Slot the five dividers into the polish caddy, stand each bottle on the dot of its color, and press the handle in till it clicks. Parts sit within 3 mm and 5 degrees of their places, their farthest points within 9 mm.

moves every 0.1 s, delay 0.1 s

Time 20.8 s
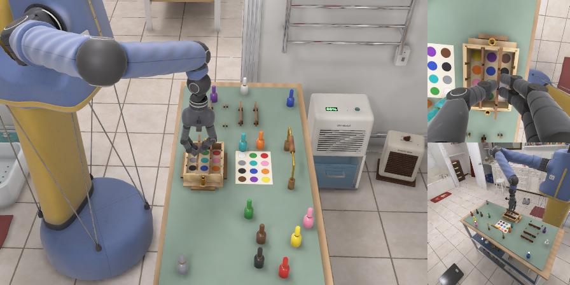C541 R487801591495600494400495501000t500487676i515510678m485509678e435665519

R500504501
R500503502
R499503503
R499502503501500500500
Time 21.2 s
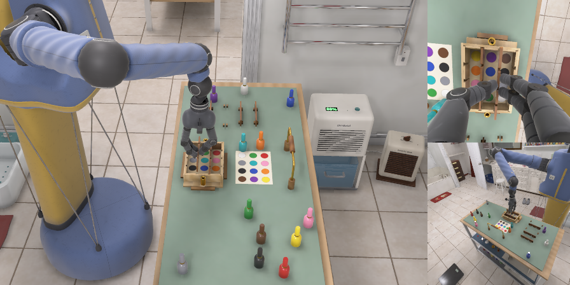C541 R487803591494600494400494501000t500487676i515510678m485509678e436667519

R499502502503500500500e494504494
R499502500504500499500
R499503500504500499500
R499504500503500500500
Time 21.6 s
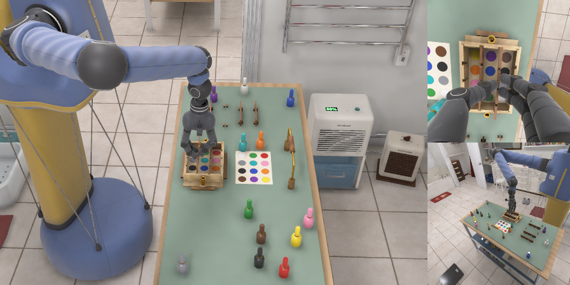C541 R487804591495600497400495501000t500487676i515510678m485509678e434667517

R500505500502500500500
R500505501
R499505501501500500500
R499505501
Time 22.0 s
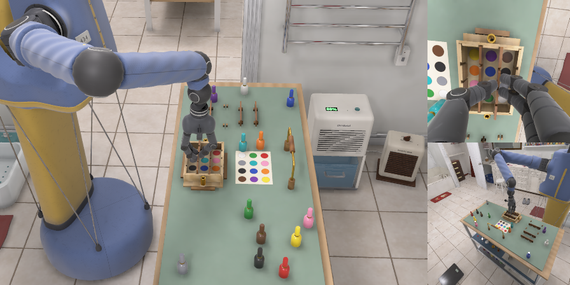C541 R487807591495600501400495501000t500487676i515510678m485509678e432671515

R499504501
R499504501
R499504501
R499504501
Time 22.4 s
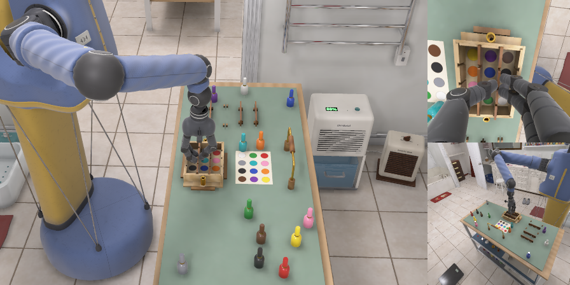C541 R487809591495600501400495501000t500487676i515510678m485509678e432672515

R499504501
R499504501
hold
hold
